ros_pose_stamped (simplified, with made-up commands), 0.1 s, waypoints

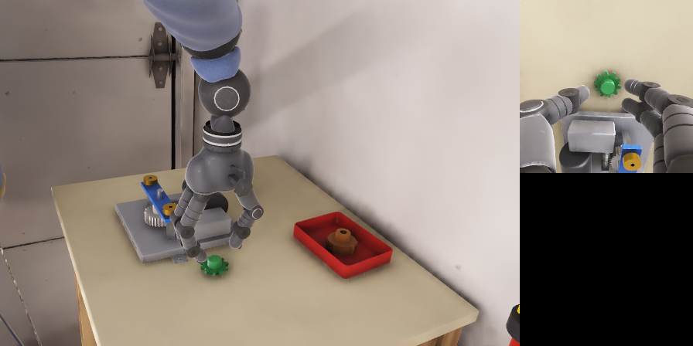R 582 -181 910, 0 1 -100, -96 -29 0, 47, tips 0 -36 176, 15 34 178, -15 34 178. Camera 486 -861 1371, 21 88 -43, 98 -19 8
pose: {position: {x: 0.5823, y: -0.1810, z: 0.9097}, orientation: {x: -0.803, y: 0.596, z: 0.002, w: 0.002}}
gripper: {position: 0.0474}
thumb: {thumb_x: 0.0000, thumb_y: -0.0355, thumb_z: 0.1763}
index: {index_x: 0.0152, index_y: 0.0344, index_z: 0.1778}
middle: {middle_x: -0.0152, middle_y: 0.0343, middle_z: 0.1777}

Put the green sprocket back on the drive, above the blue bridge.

pose: {position: {x: 0.5816, y: -0.1818, z: 0.8742}, orientation: {x: -0.799, y: 0.601, z: 0.001, w: 0.002}}
gripper: {position: 0.0470}
thumb: {thumb_x: 0.0000, thumb_y: -0.0356, thumb_z: 0.1763}
index: {index_x: 0.0152, index_y: 0.0345, index_z: 0.1777}
middle: {middle_x: -0.0152, middle_y: 0.0339, middle_z: 0.1776}
